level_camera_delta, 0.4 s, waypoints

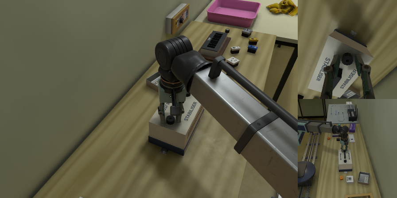R 53 516 490, 0 100 0, -100 0 -5, 36. Camera 639, -2 67 75, 100 3 0

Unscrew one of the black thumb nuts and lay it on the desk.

R500501500500618500500
